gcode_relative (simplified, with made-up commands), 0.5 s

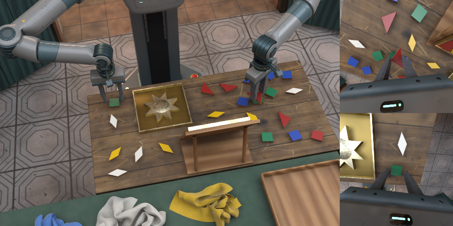R 442 -249 37, 0 0 -100, -8 -100 0, 57. L 567 323 67, 1 1 -100, 54 -84 -1, 40. Base. Camera 1609 -151 1471, -59 7 -81, 18 98 -5

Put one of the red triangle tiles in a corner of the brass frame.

T1 G91 G1 X0.0 Y-0.3 Z-0.1
T2 G91 G1 X-50.9 Y-107.4 Z1.4 A-0.1 B0.2 C4.4 S36.0
